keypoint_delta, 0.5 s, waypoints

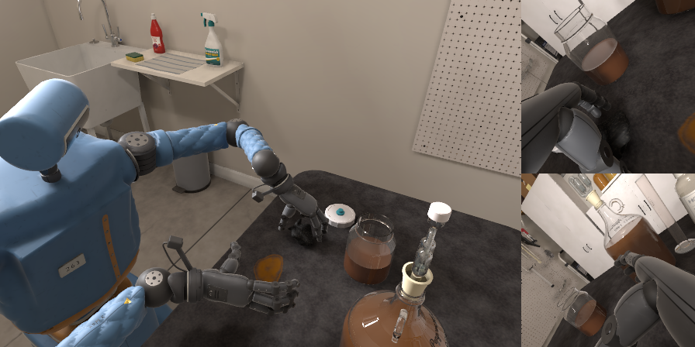R 1 564 485, 68 18 71, 73 0 -69, 96, tips 17 -37 106, 32 130 106, 6 131 107, -20 131 104. L 99 686 706, 0 100 0, -96 0 29, 92, tips 17 8 123, 28 -100 125, 6 -101 125, -13 -40 67. Camera 722, -1 57 82, 100 2 0

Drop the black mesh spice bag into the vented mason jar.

Rt500500500i500500501m500500500r500500500 L500500500520500494480500506t500488500i500509500m500510500r500500500
